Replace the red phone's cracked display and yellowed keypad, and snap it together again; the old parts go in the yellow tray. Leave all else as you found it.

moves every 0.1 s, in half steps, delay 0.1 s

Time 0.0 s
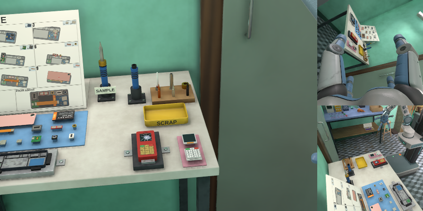C532 R583628435416507554547458578160t500407658i593500658m500593658r407500658e636584355

hold
B504500503
B516500511
B531501521
B544501531
R498502503 B552502536
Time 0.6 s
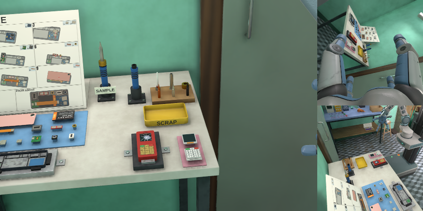C532 R577627444414507551544458580160t500407658i593500658m500593658r407500658e634584364

B557502539
B557502539
B553502534
B544501529
B531501520
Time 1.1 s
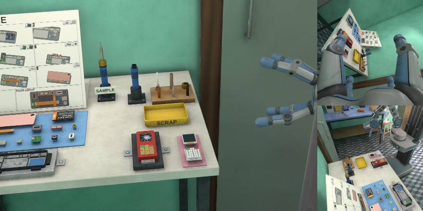C532 R557628472408507538532458585160t500407658i593500658m500593658r407500658e625584400

B516500510
hold
R502498497
hold
hold
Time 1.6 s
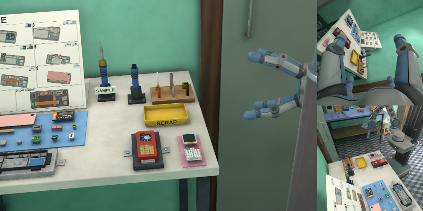C532 R553628477407507536530458586160t500407658i593500658m500593658r407500658e621584411

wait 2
Ri503500499r497500499
Ri511500495r489500495
Ri518500490r482500490
Ri521500487r479500487
hold
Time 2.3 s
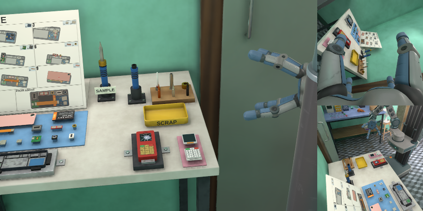C532 R552628477407507536530458586160t500407658i603500653m500593658r397500653e621584410

Ri512500491r488500491
Ri509500493r491500493
Ri507500494r493500494
Rt500501500m500499500
R493502500497504498500t500512500m500488500
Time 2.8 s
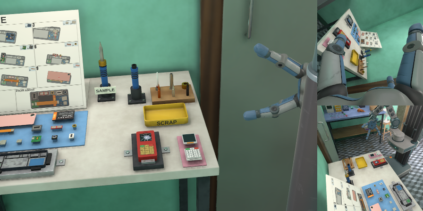C532 R552628477407507536530458586160t500407658i622500640m500593658r378500640e621584410

R481504499489510495500
R468506500481514492500t500511499m500489499
R460508498474520489500t500511499m500490499
R457508499472522488500t500512500m500489500
R455508498473524486500t500513500m500488500
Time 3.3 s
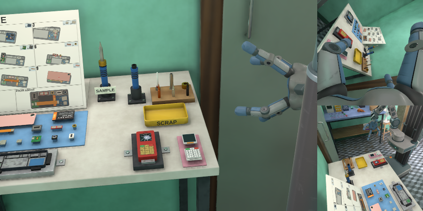C532 R548629477410514541535465587140t500421657i624500638m500580658r376500638e616579403

R454510499473524486500t500513500m500488500
R455508498472524485500t500512500m500488500
R457508499472524485500t500512500m500488500
R456508500473524486500t500512500m500488500
R454508502472524488500t500512500m500488500
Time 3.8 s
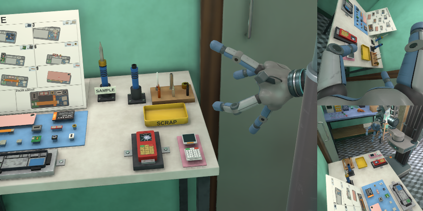C532 R535632477425539553551484584099t500443657i624500638m500561658r376500638e611574388

R456508500472524488500t500512500m500488500
R456508500473524486500t500512500m500488500
R454508502473524486500t500505500m500488500
R454508502473524486500t500505500m500493500
R454508502472524488500t500503500m500494500
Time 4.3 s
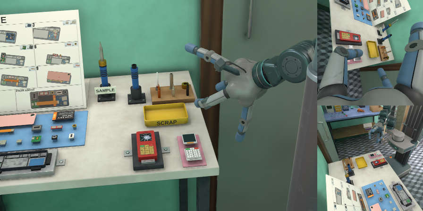C532 R524635477442560555567497574064t500460657i624500638m500543658r376500638e610574393

R454510502472524488500t500504499i500500501m500494498r500500501
R453510504473524486500t500512496i497500503m500480494r503500503
R454510502473524486500t500505499i499500501m500492498r501500501
R454510502473522486500t500509497i495500504m500485495r505500504
R454510502472522488500t500493502i502500499m500509503r498500499
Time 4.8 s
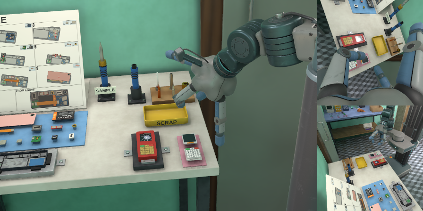C532 R513638478461579547581505558038t500470655i623500639m500527654r377500639e596575407

R453510504472524488500
R455510505473524486500e414524549
R453512504473522486500
R454512502473522486500
R455512505474524489500
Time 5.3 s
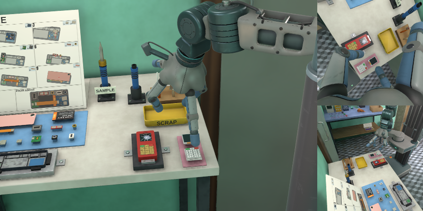C532 R501641478480593531592507538052t500464657i624500638m500535657r376500638e575580420

R455512505474524489500
R456510503473522486500
R454522502473522486500
R454538502475520487500
R469544502481516492500
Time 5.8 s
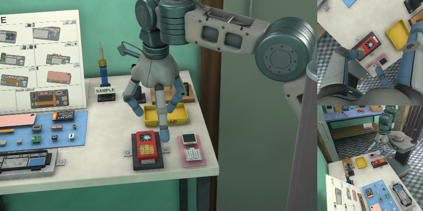C532 R490645478495599510599503516053t500464657i624500638m500536657r376500638e552587434

R483544503489510495500
R494534501
R497522500
R500512500
R500506500499500502500
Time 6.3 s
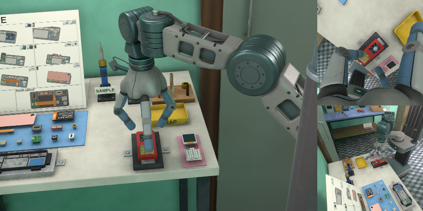C532 R485654478501600500600499508053t500464657i624500638m500536657r376500638e543597439

hold
R500502500
hold
hold
hold
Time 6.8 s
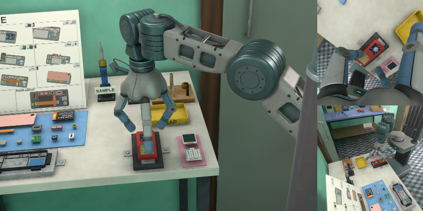C532 R485655478500600500600500508053t500464657i624500638m500536657r376500638e543599439

R500510500
R500522500
R498528499
R498528499
R500528497
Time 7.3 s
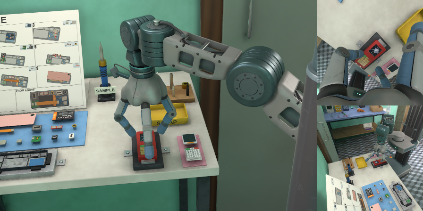C532 R485659478500600500600500508053t500464657i624500638m500536657r376500638e543603439

R498528499
R498526499
R498524499
R500518500
R500512500
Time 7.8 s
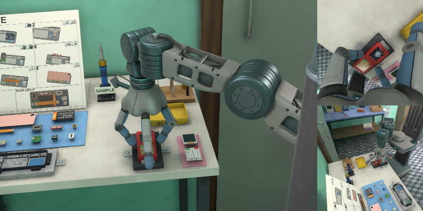C532 R485666478500600500600500508053t500464657i624500638m500536657r376500638e542610439

hold
R500504500
hold
hold
hold
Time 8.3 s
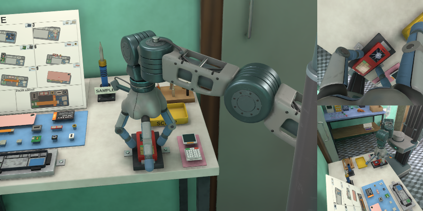C532 R485668478500600500600500508053t500464657i624500638m500536657r376500638e542612439

Rt500504500m500496500
hold
Rm500496500
Rt500499500m500496500
Rm500496500
Rt500500501m500499500
Rt500513495i498500502m500482492r502500502
Rt500526488i495500504m500464479r505500504
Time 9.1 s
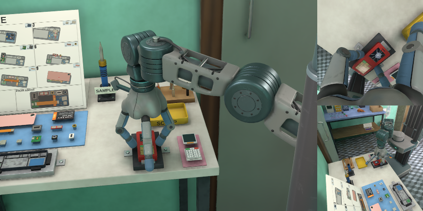C532 R485668478500600500600500508046t500465657i624500638m500531658r376500638e542612439

Rt500532482i493500506m500454468r507500506
R500502500t500527486i493500506m500458472r507500506
Rt500524487i493500505m500464475r507500505
Ri493500505m500463474r507500505
Rt500525486i493500505m500462473r507500505
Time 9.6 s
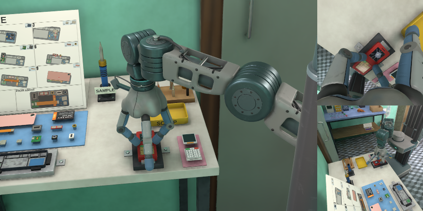C532 R485667478500600500600500508029t500475654i616500645m500523654r384500645e542611439

Ri493500505r507500505
R500502500i493500505r507500505
R500498500
R500494500
R500492500i500500499r500500499
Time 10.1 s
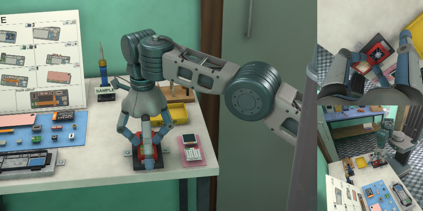C532 R485667478500600500600500508029t500475654i606500652m500523654r394500652e542611439

R500490500
R500488500i500500499r500500499
R500486500i495500503m500462472r505500503
R500484500502500501500i492500504r508500504
R500496500
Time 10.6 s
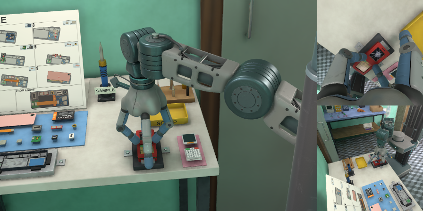C532 R485665478500600500600500508029t500475654i604500652m500522655r396500652e542609439

hold
R501500498
hold
hold
R491478499
R478460497
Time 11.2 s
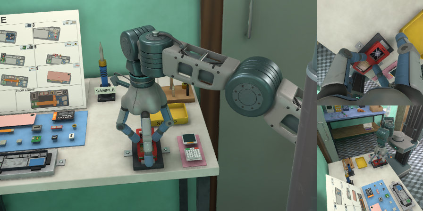C532 R485665478500600500600500508029t500475654i597500656m500522654r403500656e542608439

R445468491
R416488487
R397500483
R394500483
R397504483
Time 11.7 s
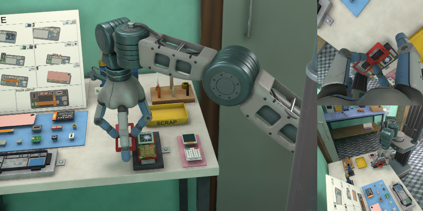C532 R469659476500600500600500508029t500475654i597500656m500522654r403500656e529603440

R404514483
R432534489
R465552494
R488552499
R497542500
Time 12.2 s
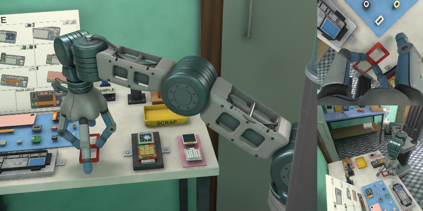C532 R449665473501600500600499508029t500475654i597500656m500522654r403500656e510609440

R500526500
R502516501
R500508500
R500504500
hold
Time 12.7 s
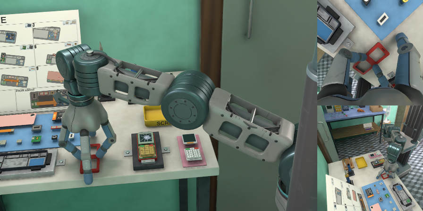C532 R449672473500600500600500508029t500475654i597500656m500522654r403500656e510616441

hold
Rt500522488i502500499m500465476r498500499
Rt500512496i512500493m500481490r488500493
Rt500498502i520500488m500502501r481500489
Rt500493503i519500488m500510503r482500488
Rt500492503i514500490m500512503r486500490
Rt500491503i510500492m500513503r489500491
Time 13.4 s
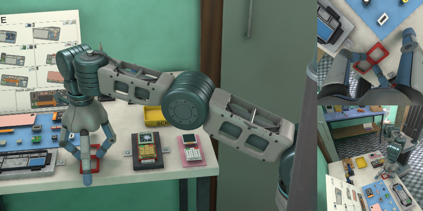C532 R449672473500600500600500508030t500474655i614500646m500524655r386500647e510616441

Rt500492503m500506502r493500495
Rm500501501
Rm500498500r499500499
Rt500501500
hold
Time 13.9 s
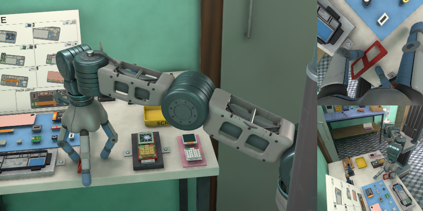C532 R448672473500600500600500508052t500463659i624500638m500534658r376500638e510616441

Rt500503499
Rt500503499
Rt500503499
Rt500503499
hold
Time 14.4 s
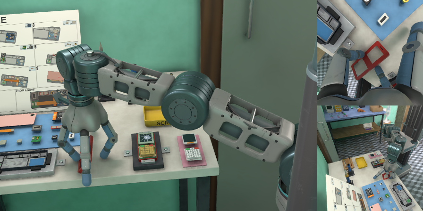C532 R448672473500600500600500508048t500466658i624500638m500533658r376500638e510616441

hold
hold
hold
R502476501t500500501m500494500
R504450501t500499500
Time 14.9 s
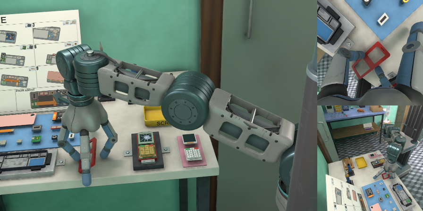C532 R448672473500600500600500508047t500467657i624500638m500533658r376500638e510616441

R514436505t500499500m500494500
R530440509t500505499m500495498
R561460521t500516494i497500502m500480490r503500502
R588482531t500505500i499500500m500498500r500500499
R604496537t500501501i501500499r499500499e593494517
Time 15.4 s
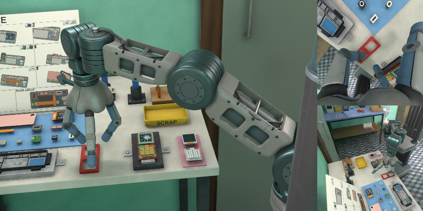C532 R453660474500600500600500508036t500470657i624500638m500525657r376500638e516603440

R605500535t500497502i501500499m500504503r499500499
R599506534t500512495i498500502m500482491r502500502
R587514530t500501501i501500500m500503501r500500501
R555526519t500504499i498500502m500495498r502500502
R526534509t500494503i501500499m500512505r499500499
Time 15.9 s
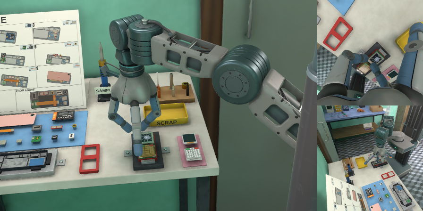C532 R481660484500600501600500508013t500481654i623500639m500513653r377500639e538604443

R506530502
R502518501
R500508500
hold
R500502500
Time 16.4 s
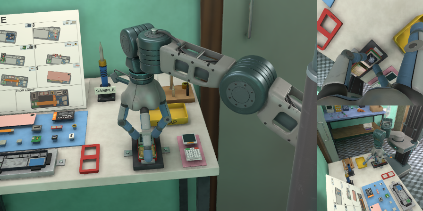C532 R484666485500600500600500508029t500475657i624500638m500524657r376500638e540610443

hold
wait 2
Rt500504500m500495500
hold
Rt500505500m500495500
Rt500505500m500495500
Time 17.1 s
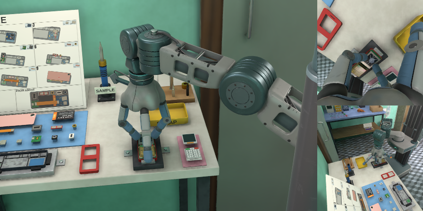C532 R484666485500600500600500508025t500478657i624500638m500522658r376500638e540610443

Rt500505500m500494500
Rt500499500m500494500
Rt500507496i499500501m500489494r501500501
Rt500520488i496500504m500471481r504500504
Rt500531480i493500506m500458466r507500506
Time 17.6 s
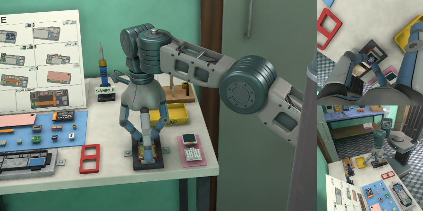C532 R484666485500600500600500508020t500479658i624500638m500518659r376500638e540610443

Rt500534477m500454461
Ri493500505r507500505
Ri493500505r507500505
Ri493500505r507500505
Ri493500505r507500505
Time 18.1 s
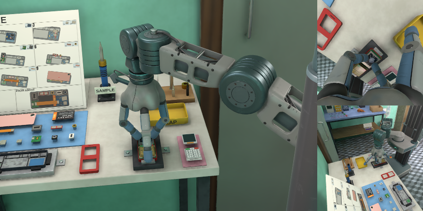C532 R484666485500600500600500508020t500480658i614500646m500519658r386500646e540609443

Ri493500505r507500505
Ri493500504r507500504
R500498500i493500504r507500504
R500496500
R500494500i495500502r505500502
